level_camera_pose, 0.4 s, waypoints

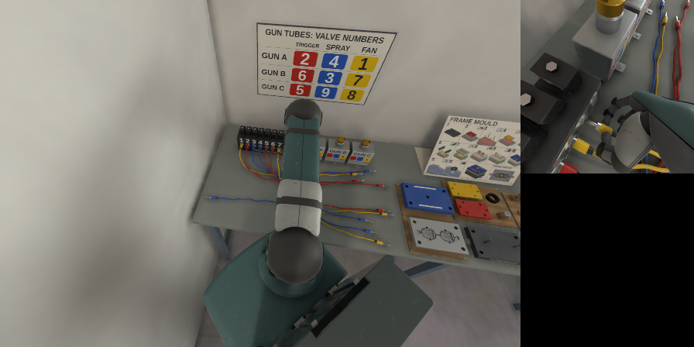R 122 912 748, -53 74 41, 76 63 -17, 0, tips 17 37 106, 25 60 109, 6 45 63. Base. Head -37 55. Camera 953, 0 82 57, 100 0 0
R530728437447574541576563483000t500500500i500500500m500500500 B500500500 E500500

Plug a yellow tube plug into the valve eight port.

R530727441447574542576564484000t503521486i498478483
